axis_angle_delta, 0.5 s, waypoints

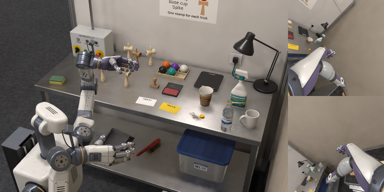R 437 -71 593, 10 95 -30, 100 -9 5, 96, tips 15 -12 123, 21 106 124, 4 106 125, -13 107 122, -28 104 102. L 255 418 574, 95 -31 -10, -29 -95 13, 96, tips 15 12 123, 21 -106 124, 4 -106 125, -13 -107 122, -28 -104 102. Base. Camera 912 -927 1504, -32 74 -59, 92 38 -2

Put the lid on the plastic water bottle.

right position: 0.0 0.4 -0.1; rotation: -1.00 -0.01 0.09 0.2
left position: 0.0 0.4 -0.1; rotation: -1.00 -0.02 0.04 0.2
base: 0.1 7.4 10.3
